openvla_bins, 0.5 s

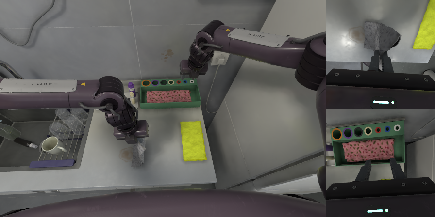R 121 -153 755, -8 23 97, 100 -1 9, 45. L -98 126 621, 12 53 84, 99 -11 -7, 7. Base. Camera 767, 0 -56 -83

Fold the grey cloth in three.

128 128 128 128 128 128 104 160 146 157 123 137 122 15 128 128 128
